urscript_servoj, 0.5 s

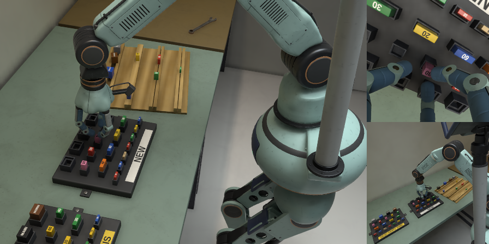R joints -24 32 91 -4 50 -63, 481 222 79, 0 0 -100, 0 100 0, 22, tips 0 -30 146, 12 6 146, -12 6 146. Torso joints 273. Base. Camera 150 1034 864, 10 -75 -65, -98 -19 7
servoj([-0.4214, 0.5555, 1.5903, -0.0717, 0.8695, -1.1073])
rq_move(216)
set_thumb([0.000, -0.030, 0.146])
set_index([0.012, 0.006, 0.146])
set_middle([-0.012, 0.006, 0.146])
set_torso([0.273])
set_base([0.000, 0.000, 0.0000])

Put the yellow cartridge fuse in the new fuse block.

servoj([-0.3896, 0.5276, 1.6118, -0.0658, 0.8739, -1.1258])
rq_move(213)
set_thumb([0.000, -0.032, 0.146])
set_index([0.012, 0.007, 0.146])
set_middle([-0.012, 0.007, 0.146])
set_base([0.000, 0.000, 0.0001])
